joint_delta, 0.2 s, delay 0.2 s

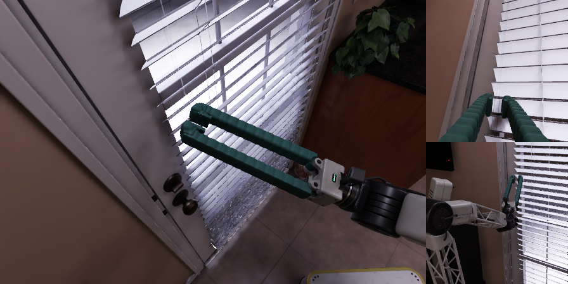R joints -46 -11 132 -25 -55 23, 459 628 1259, 34 87 35, 93 -37 0, 21. Torso joints 9. Camera 137 563 1630, 59 7 -80, -2 -99 -10

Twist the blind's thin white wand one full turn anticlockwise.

R373486508784550240500
